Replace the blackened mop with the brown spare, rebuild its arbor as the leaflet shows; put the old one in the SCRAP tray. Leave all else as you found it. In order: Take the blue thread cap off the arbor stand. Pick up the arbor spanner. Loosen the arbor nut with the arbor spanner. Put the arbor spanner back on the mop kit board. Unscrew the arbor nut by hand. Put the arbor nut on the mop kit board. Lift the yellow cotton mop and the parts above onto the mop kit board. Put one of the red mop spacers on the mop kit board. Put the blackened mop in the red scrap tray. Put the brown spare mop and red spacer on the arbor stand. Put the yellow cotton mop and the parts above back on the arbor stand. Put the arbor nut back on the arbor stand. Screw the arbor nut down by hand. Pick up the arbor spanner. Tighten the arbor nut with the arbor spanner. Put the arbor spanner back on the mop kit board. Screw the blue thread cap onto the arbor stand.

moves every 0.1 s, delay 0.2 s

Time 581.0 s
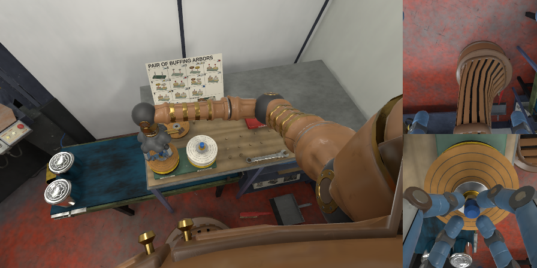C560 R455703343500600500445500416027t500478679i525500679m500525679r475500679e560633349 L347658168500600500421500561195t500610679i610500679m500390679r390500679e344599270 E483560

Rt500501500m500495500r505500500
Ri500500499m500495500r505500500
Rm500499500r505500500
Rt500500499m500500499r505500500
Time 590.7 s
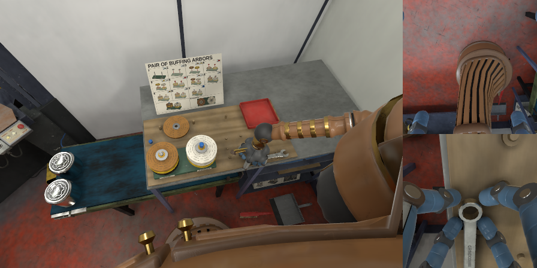C560 R564741347500600500555500584039t500471679i530500679m500529678r471500679e642607319 L347658168500600500421500561195t500610679i610500679m500390679r390500679e343599271 E483560

Rt500502500i498500500m500498500r502500500
Rt500504500i496500500m500496500r504500500
Rm500496500r505500500
Rt500505500i496500500m500495500
R500502500500500500500t500505500i496500500m500495500r505500500
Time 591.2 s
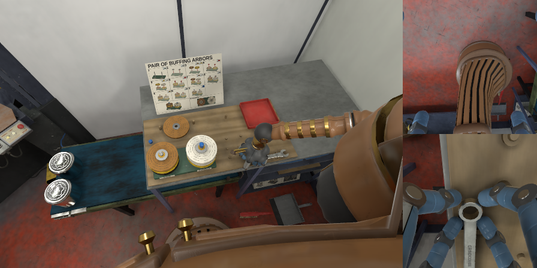C560 R564740347500600500555500584035t500472679i528500679m500527679r472500679e642607319 L347658168500600500421500561195t500610679i610500679m500390679r390500679e343599271 E483560

Rt500499500i500501500m499500500r506500500
Rt500501499i498500499m500498499r502500499
Rt500509495i487500494m500486493r513500493
Rt500518491i476500487m500475486r524500486
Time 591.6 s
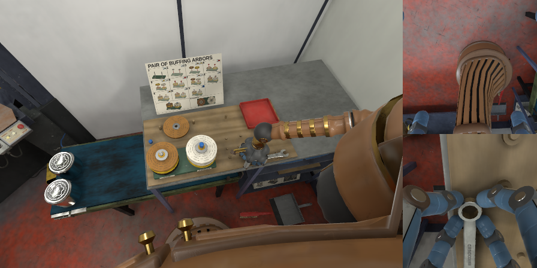C560 R564740347501600500555500584032t500474679i526500679m500526679r474500680e642607319 L347658168500600500421500561195t500610679i610500679m500390679r390500679e344599271 E483560

Rt500522487i469500481m500468480r531501480
R501500499t500520489i473500483m499470482r530503482
R501496499t500517490i476500485m497471482r529504482
R501491499501500500500
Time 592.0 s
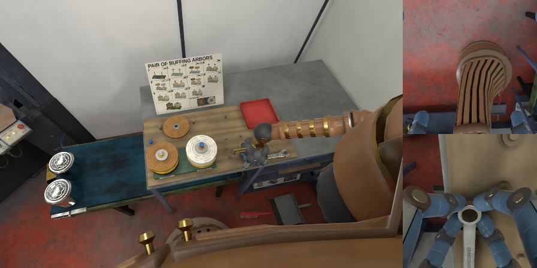C560 R564741347501600500555500584023t500480676i520500676m502522677r477497677e641607319 L347658168500600500421500561195t500610679i610500679m500390679r390500679e343599271 E483560

R500486499501500496500r529505482
R499484499502500492500m496471482
R499485499502500491500
R499486499501500492500t500515491i477499486m496469480r530505481
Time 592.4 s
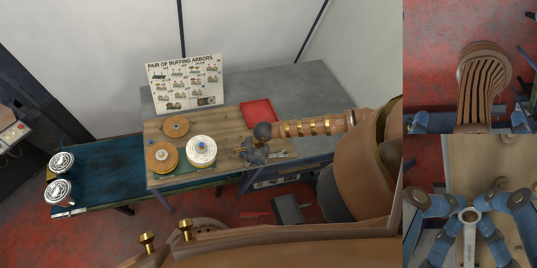C560 R564737347504600501554497584023t500480676i519500676m502523678r477498678e642605320 L346658168500600500421500561195t500610679i610500679m500390679r390500679e343599271 E483560

R500490499501500494500
R500495499e495502505
Re497504502
R501499499500500499500t500515492i478499487m495470481r531506481
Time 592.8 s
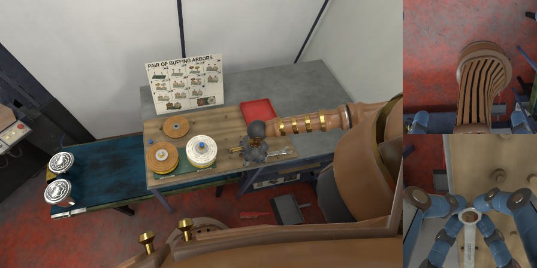C560 R564732347514599503554490584023t500481676i519500676m501523678r477498678e639604325 L347658168500600500421500561195t500610679i610500679m500390679r390500679e344598270 E483560

hold
hold
Rm494469480r531507480
hold
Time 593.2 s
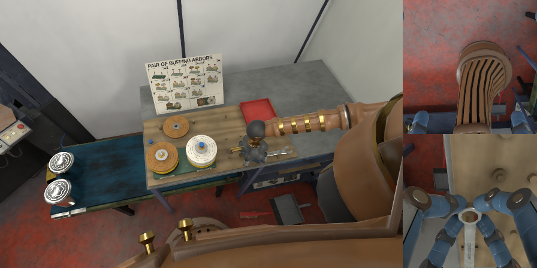C560 R564731347514599503554490584023t500481676i519500676m501523678r477499678e638604325 L347658168500600500421500561195t500610679i610500679m500390679r390500679e343598270 E483560

hold
R500500498
hold
Rt500514492i479499488m493469480r531508480
R501499500501500499500
hold
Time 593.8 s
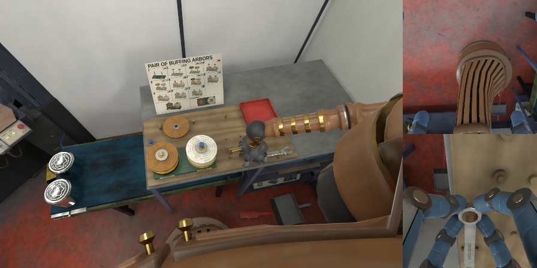C560 R564732347514599503554490584023t500481676i519500676m501523678r476499678e638604325 L347658168500600500421500561195t500610679i610500679m500390679r390500679e343598270 E483560

R499495500500500499500
R497487502500502499500t500513492i480499488m493468479r531509479
R493474505500504499500e500493504
R487461507500506499500
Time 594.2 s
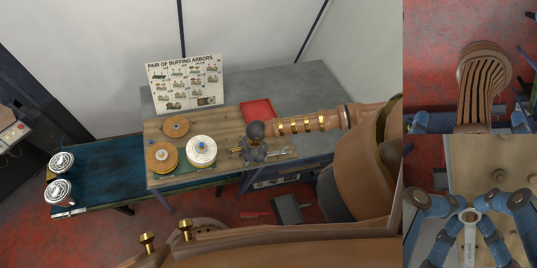C560 R564731347515599503554489584023t500481676i519500676m501524678r476499678e638604325 L347658168500600500421500561195t500610679i610500679m500390679r390500679e343598270 E483560

R484453510500509499500t500512493i481499489m492468479
R481450512500510500500
R476454515500512500500e490492516
R468462519500516499500i482498490m492468478r532510478e482504520
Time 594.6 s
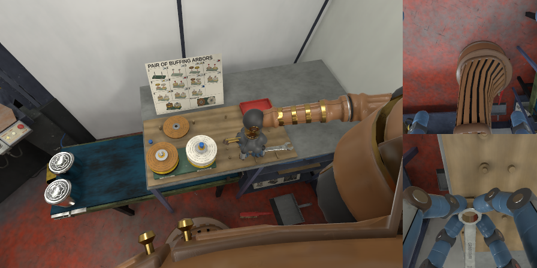C560 R559716351515599502562489578023t500481676i519501676m501524678r476499678e638599328 L347658168500600500421500561195t500610679i610500679m500390679r390500679e343599270 E483560

R462471524500520499500
R457479527500522499500
R455485527500522499500
R454489526500523499500
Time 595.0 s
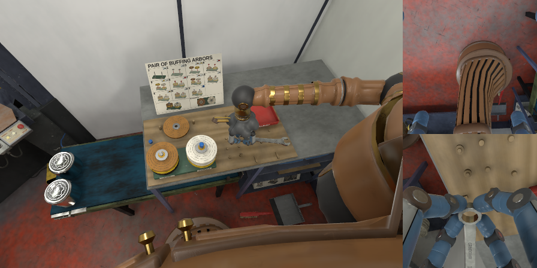C560 R543697361515599498581489557023t500481676i519500676m501524678r476499678e627600339 L347658168500600500421500561195t500610679i610500679m500390679r390500679e343599271 E483560

R454492526500523499500t500511494i483499491m491467478r532511478e457519523
R453494525501523500500e456518521
R452495524501524500500
R452496523501524500500
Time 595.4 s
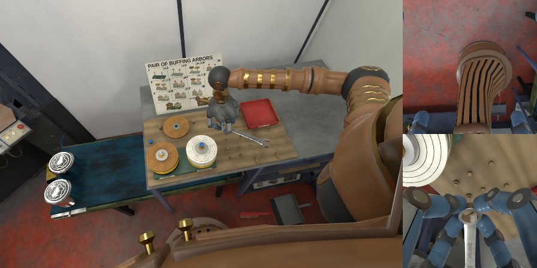C561 R522693373514599492596489526023t500481676i519500676m501524678r476500678e609607349 L347658168500600500421500561195t500610679i610500679m500390679r390500679e344599270 E483560

R452497523501523500500m490467477
R452498522501523500500t500510495i484499492r533511477
R451498522501523500500
R451499522501524500500e450506510
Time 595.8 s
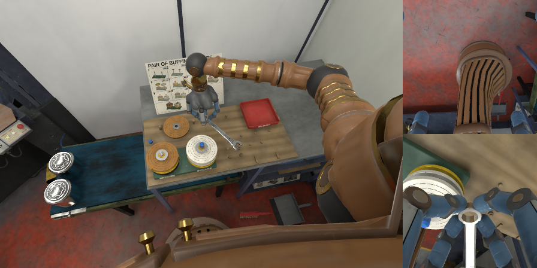C560 R503691382511599488599489493023t500481676i519500676m501524678r476500678e593610356 L347658168500600500421500561195t500610679i610500679m500390679r390500679e344598270 E483560

R452499522501524500500
R452499521501523500500
R453499521501522501500i485499492m489466476
R456499520502521501500
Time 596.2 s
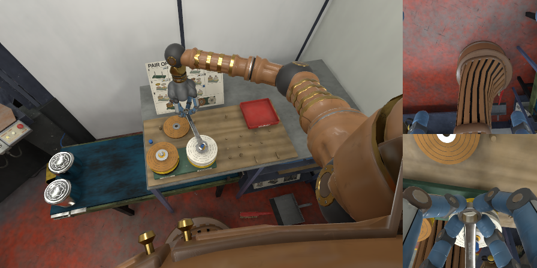C561 R480691392506599485590488458023t500481676i519500676m501524678r476499678e572612361 L347658167500600500421500561195t500610679i610500679m500390679r390500679e344598270 E483560

R464505516502518501500
R475514511501513501500
R487520507501507501500
R496519504501503501500i486500493
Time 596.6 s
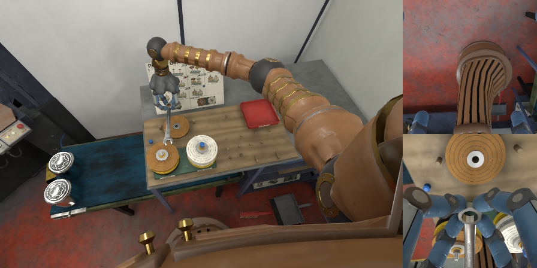C561 R461692400502599484572488432023t500481676i519500676m501523678r476499678e552611362 L347658167500600500421500561195t500610679i610500679m500390679r390500679e344598269 E483560

R501513502
R502506500
R502502500
hold
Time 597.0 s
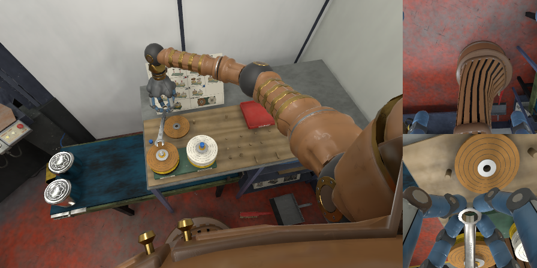C561 R456701402500599484567488427023t500481676i519500676m501524678r476499678e546613361 L347658167500600500421500561195t500610679i610500679m500390679r390500679e344598269 E483560

R501499499
hold
hold
Rt499509495i486501493r533511476
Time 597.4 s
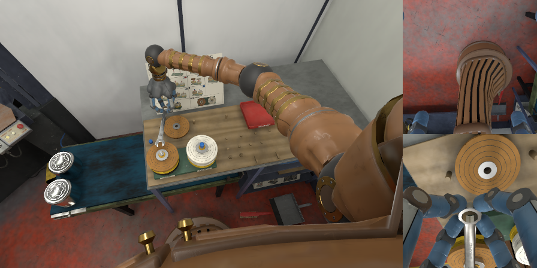C561 R456702402500599485567489427023t500481676i519500676m501524678r476499678e546613361 L347658167500600500421500561195t500610679i610500679m500390679r390500679e344598269 E483560

hold
R503498499
hold
R503498499
R502498499
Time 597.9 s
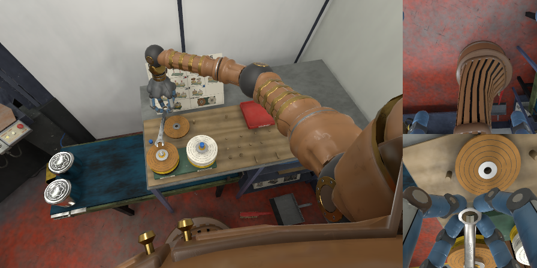C561 R456701402500599485567489427023t500481676i520500676m501524678r477499678e546613361 L347658167500600500421500561195t500610679i610500679m500390679r390500679e344598269 E483560

hold
R501499499
R502503498t499509496i487501494
R502508497499501500500
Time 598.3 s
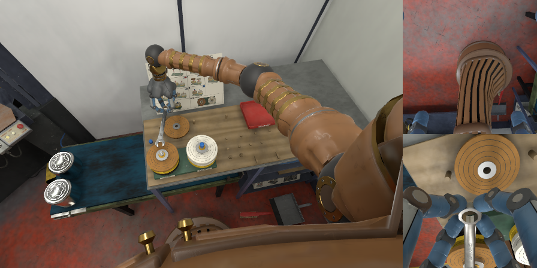C561 R457701402500599485567489427023t500481676i520500676m501524678r477499678e546613361 L347658167500600500421500561195t500610679i610500679m500390679r390500679e344598269 E483560

R502510496
R502508496
R502504498
R501501499
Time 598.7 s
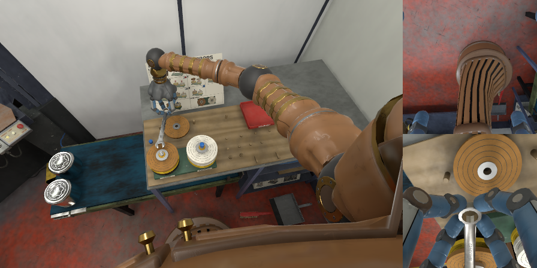C561 R457705401500599484566488426023t500481677i520500676m501524678r477499678e546615360 L347658167500600500421500561195t500610679i610500679m500390679r390500679e344598269 E483560

hold
R501499498
hold
hold
R502501496501500500500
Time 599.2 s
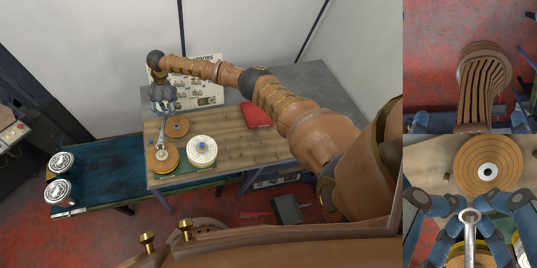C561 R457706401500599485566489426023t500481677i520500677m501524678r477499678e546616360 L347658167500600500421500561195t500610679i610500679m500390679r390500679e344598269 E483560

R503503492
R504503490501500500500
R504501490
R504500489
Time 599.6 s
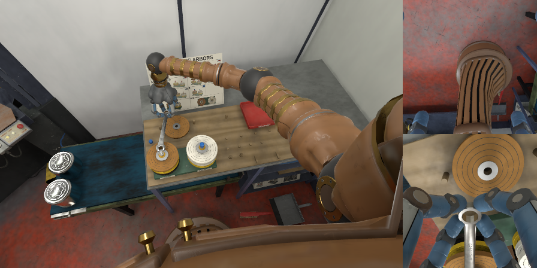C561 R457708399500599486566490426023t500481677i520500677m501524678r477499678e547617359 L347658167500600500421500561195t500610679i610500679m500390679r390500679e344598269 E483560

R504499489500500500500t499508495i487502494m490465475
R504498490e503506496
R503498491e501505496
R502499494500500500500t499508496
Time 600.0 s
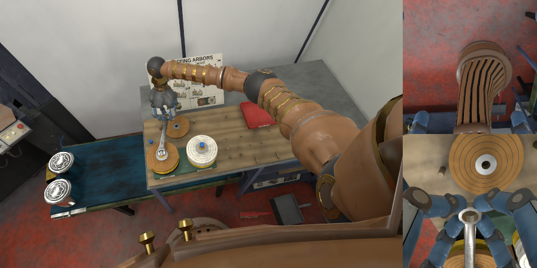C561 R458708395500599488566491426023t500480677i520500677m501524678r477499678e551618358 L347658167500600500421500561195t500610679i610500679m500390679r390500679e344598269 E483560

R502499497
Rt499508496
Rt499508496
Rt499508496i488502494
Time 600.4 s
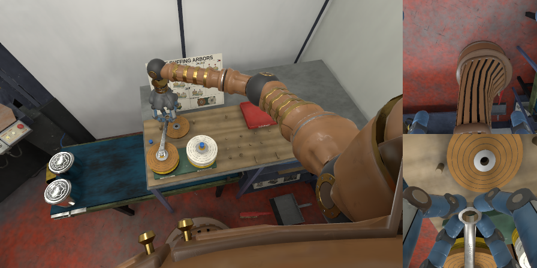C561 R458708393500599489566491426024t500480677i520500677m501523678r477499678e552620357 L347658168500600500421500561195t500610679i610500679m500390679r390500679e344598270 E483560

Rt499508496
R499498498499499500500t499508496
R489498498500493500500t499508496
R477499497501486499500t499508496
R472499495501484499500t499508496
R473498494500485500500t499508496
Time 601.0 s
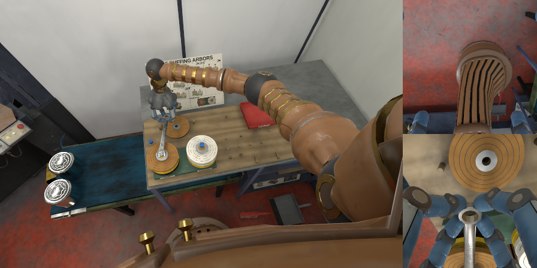C561 R456708393501599489570491429024t500480677i520500677m501523678r477499678e549619358 L347658167500600500421500561195t500610679i610500679m500390679r390500679e344598269 E483560

R485498495499490501500t499508496r533511477
R497498497t499508496
Rt499508496
R503498498500500500500
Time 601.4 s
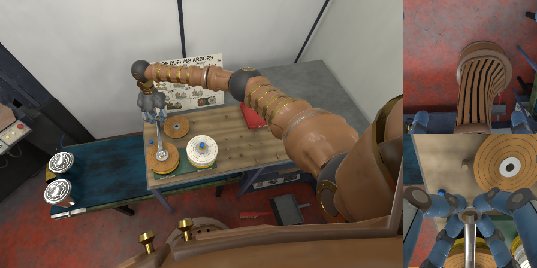C561 R446708392504599490582491444024t500480677i520500677m502523678r477499678e538616358 L348658167500600500421500561195t500610679i610500679m500390679r390500679e345598269 E483560

hold
R500499498
R498499497499498500500
R495499497499496500500
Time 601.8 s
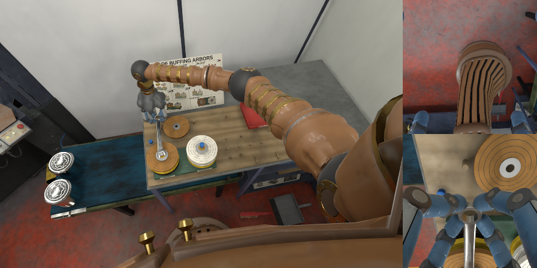C561 R446708392504599490583492444024t500480677i520500677m502523678r477499678e538616358 L347658167500600500421500561195t500610679i610500679m500390679r390500679e344598269 E483560

R491498495499494500500
R485498493500490500500
R474498488500483500500
R464498481499477500500
